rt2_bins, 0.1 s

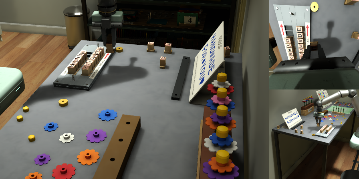R 515 229 100, 0 0 -100, 99 13 0, 23. Base. Camera 925 -948 668, -22 82 -53, 97 24 -3

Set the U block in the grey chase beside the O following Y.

0 108 133 128 128 129 123 254 128 128 128
